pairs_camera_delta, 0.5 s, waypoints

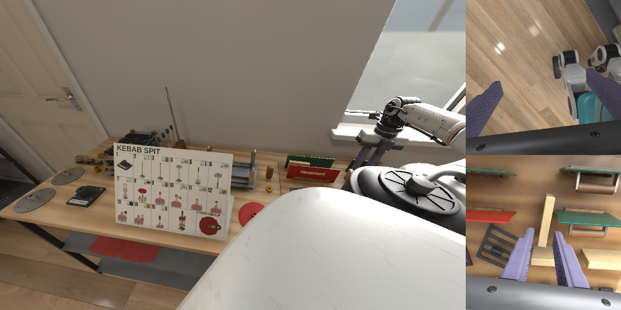R 530 56 644, 0 79 61, 97 15 -18, 30. L -311 277 -35, 0 79 61, 61 -48 62, 128. Base. Head -52 38. Camera 561, 0 -79 -61

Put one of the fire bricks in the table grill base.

R: position x=+4 y=+3 z=+7 rotation rx=+0.1 ry=+1.0 rz=+0.6 | L: position x=+0 y=+0 z=+0 | base forward=+0 left=+0 turn_left=+0.0
